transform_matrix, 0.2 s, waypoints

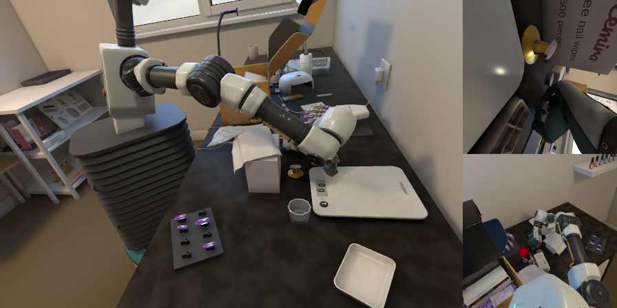R 439 -533 758, 60 53 -60, -73 68 -12, 2, tips 19 34 106, 19 57 108, 7 45 65, -10 42 57, -22 42 52. Base. Camera -5 -1057 1195, 31 78 -55, 87 -46 -16
matrix: -0.343 -0.727 0.595 0.439 -0.512 0.676 0.530 -0.533 -0.788 -0.123 -0.604 0.758; gripper: 0.002; thumb: 0.019 0.034 0.106; index: 0.019 0.057 0.108; middle: 0.007 0.045 0.065; ring: -0.010 0.042 0.057; little: -0.022 0.042 0.052
base: 0.000 0.000 0.000

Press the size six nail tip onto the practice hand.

matrix: -0.336 -0.726 0.601 0.440 -0.511 0.676 0.531 -0.532 -0.791 -0.129 -0.598 0.759; gripper: 0.000; thumb: 0.018 0.039 0.104; index: 0.019 0.053 0.106; ring: -0.010 0.043 0.057; little: -0.021 0.042 0.052
base: 0.000 0.000 0.001
